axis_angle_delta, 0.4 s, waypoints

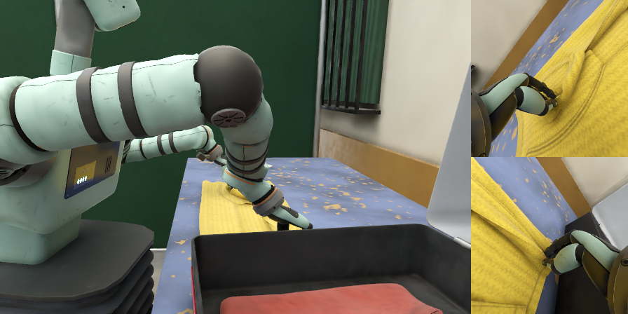R 509 46 25, 4 -6 -100, 99 12 4, 0, tips 11 37 102, 18 47 104, 5 49 105. L 324 516 30, 7 1 -100, -98 -20 -7, 0, tips 14 -39 102, 19 -48 106, 3 -41 102. Base. Camera 457 -615 352, -11 98 -19, 99 11 2

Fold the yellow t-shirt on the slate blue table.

right position: 0.1 0.0 0.1; rotation: 0.18 0.98 0.00 2.3; gripper: 2.0; thumb: 0.3 -1.7 0.3; index: 0.0 1.1 0.1; middle: -0.2 0.8 0.0
left position: 0.2 0.1 0.1; rotation: -0.22 0.98 0.00 3.2; gripper: 1.6; thumb: -0.2 1.7 0.2; index: -0.1 -0.7 -0.1; middle: 0.1 -1.5 0.3
base: 0.0 0.0 0.0
